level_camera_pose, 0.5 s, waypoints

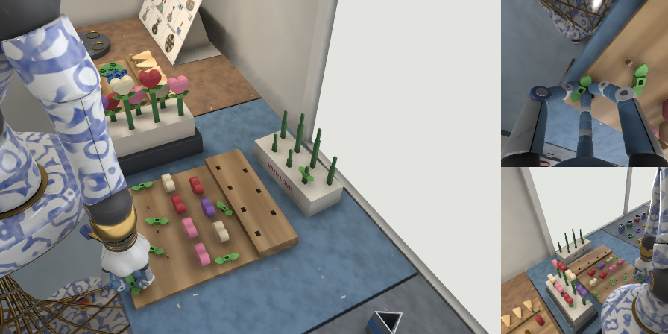R -210 764 421, 0 100 0, 83 0 56, 11, tips 0 -19 147, 13 8 145, -5 6 146. Base. Camera 792, 2 71 70, 100 -4 0
R448691355500600500583500556011t500500500i500500500m500500500 B500500500

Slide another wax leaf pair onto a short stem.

R453681360500600500583500555000t500504499i500499500m502496498
